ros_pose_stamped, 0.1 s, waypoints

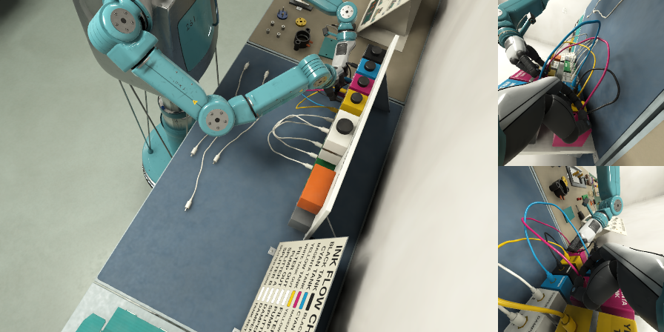R 569 37 145, 50 -3 -86, 5 100 0, 0, tips 19 36 105, 19 53 107, 6 45 63. L 579 170 53, 48 -22 -85, 8 97 -21, 0, tips 19 -37 104, 19 -54 107, 7 -45 63. Base. Camera 513 -741 1088, -11 42 -90, 93 36 6
right_pose: {position: {x: 0.5688, y: 0.0368, z: 0.1454}, orientation: {x: 0.026, y: 0.965, z: -0.006, w: 0.261}}
right_gripper: {position: 0.0000}
right_thumb: {thumb_x: 0.0188, thumb_y: 0.0360, thumb_z: 0.1050}
right_index: {index_x: 0.0191, index_y: 0.0532, index_z: 0.1072}
right_middle: {middle_x: 0.0063, middle_y: 0.0448, middle_z: 0.0626}
left_pose: {position: {x: 0.5787, y: 0.1700, z: 0.0531}, orientation: {x: 0.014, y: 0.961, z: -0.112, w: 0.254}}
left_gripper: {position: 0.0000}
left_thumb: {thumb_x: 0.0189, thumb_y: -0.0372, thumb_z: 0.1043}
left_index: {index_x: 0.0193, index_y: -0.0537, index_z: 0.1068}
left_middle: {middle_x: 0.0067, middle_y: -0.0448, middle_z: 0.0629}
base: {forward: 0.0000, left: 0.0000, turn_left: 0.000}

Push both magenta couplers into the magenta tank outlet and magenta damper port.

right_pose: {position: {x: 0.5918, y: 0.0264, z: 0.1455}, orientation: {x: 0.035, y: 0.964, z: -0.009, w: 0.263}}
right_thumb: {thumb_x: 0.0205, thumb_y: 0.0547, thumb_z: 0.0947}
right_index: {index_x: 0.0235, index_y: 0.0353, index_z: 0.0950}
right_middle: {middle_x: 0.0063, middle_y: 0.0446, middle_z: 0.0632}
left_pose: {position: {x: 0.5966, y: 0.1730, z: 0.0553}, orientation: {x: 0.006, y: 0.959, z: -0.109, w: 0.260}}
left_gripper: {position: 0.0001}
left_thumb: {thumb_x: 0.0199, thumb_y: -0.0547, thumb_z: 0.0943}
left_index: {index_x: 0.0230, index_y: -0.0360, index_z: 0.0949}
left_middle: {middle_x: 0.0067, middle_y: -0.0449, middle_z: 0.0629}
base: {forward: 0.0007, left: 0.0003, turn_left: -0.001}
